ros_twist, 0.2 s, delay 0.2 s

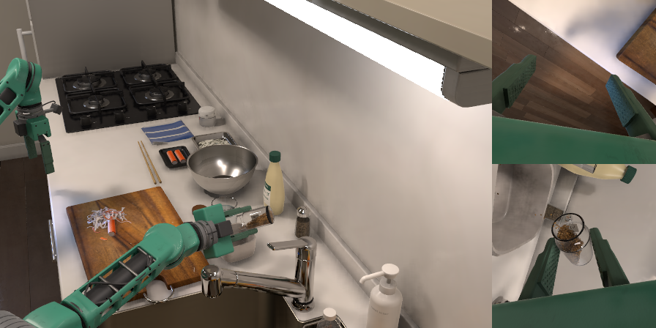R 733 -81 102, 99 -1 -16, 14 56 82, 43. L 464 486 123, 0 0 -100, 0 -100 0, 104. Base. Camera 17 -895 846, 57 66 -48, 76 -65 0

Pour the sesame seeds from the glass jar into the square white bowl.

right_twist: {linear: {x: -0.001, y: 0.012, z: -0.004}, angular: {x: -0.39, y: -0.08, z: 0.05}}
right_gripper: {position: 0.032}
left_twist: {linear: {x: 0.000, y: 0.000, z: 0.000}, angular: {x: 0.00, y: 0.00, z: 0.00}}
left_gripper: {position: 0.104}
cmd_vel: {linear: {x: 0.000, y: 0.000}, angular: {z: 0.00}}
